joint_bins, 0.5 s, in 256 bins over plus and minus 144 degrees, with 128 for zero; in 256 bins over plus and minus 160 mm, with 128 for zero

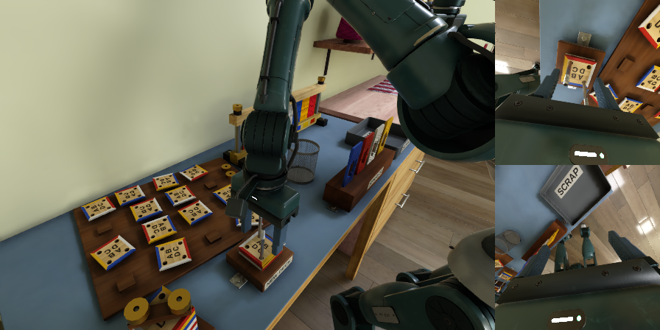R joints 113 35 -86 104 -67 102 -108, 400 -116 302, 0 0 -100, 0 -100 0, 110. L joints 131 22 109 136 -97 -40 -29, 112 480 74, 0 0 -100, 87 50 0, 65. Torso joints 410. Base. Camera -196 607 439, 81 -25 -53, -29 -96 2

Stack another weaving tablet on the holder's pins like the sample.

128 128 128 128 128 128 128 255 128 117 120 122 112 116 145 151 127 128 128 128
